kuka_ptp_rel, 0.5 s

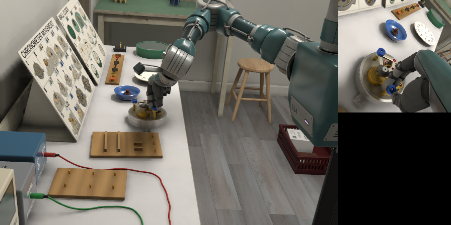R joints 108 56 -116 124 68 -109 145, 446 -279 73, 3 -7 -100, 18 -98 8, 7, tips 3 37 122, 24 55 125, 8 63 128, -10 43 56, -22 42 51. Torso joints 643. Camera 601 920 623, -15 -89 -43, -99 13 8

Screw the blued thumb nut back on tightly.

PTP_REL {A1 5.64, A2 -7.92, A3 -8.70, A4 -13.02, A5 22.61, A6 1.04, A7 23.21}
GRIP(0.0)
SET_thumb({thumb_x 0.0, thumb_y -6.8, thumb_z 2.2})
SET_index({index_x 0.8, index_y 7.0, index_z 1.7})
SET_middle({middle_x 0.9, middle_y 6.9, middle_z 1.1})
SET_ring({ring_x 0.1, ring_y -1.2, ring_z 2.1})
SET_little({little_x 0.6, little_y -1.0, little_z 3.1})
